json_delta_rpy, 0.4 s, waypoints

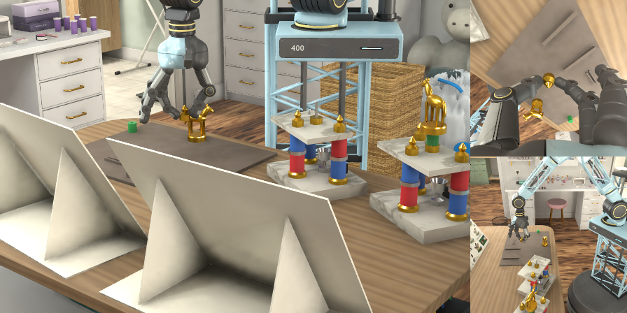R 627 -304 149, -1 -1 -100, 23 -97 1, 20, tips 0 -23 176, 30 94 176, 0 21 178, -30 95 176. Camera 2351 1 659, -94 -10 -34, -10 99 -2

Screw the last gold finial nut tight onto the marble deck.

{"arm": {"position": {"x": 3.0, "y": 100.8, "z": 20.6}, "rotation": {"roll": 0.5, "pitch": 0.4, "yaw": 9.2}, "grip": 0.04, "thumb": {"thumb_x": 0.0, "thumb_y": 6.0, "thumb_z": -2.0}, "index": {"index_x": 0.0, "index_y": -0.4, "index_z": 0.0}, "middle": {"middle_x": 0.0, "middle_y": -9.0, "middle_z": -3.0}, "ring": {"ring_x": 0.0, "ring_y": -1.0, "ring_z": 0.0}}}
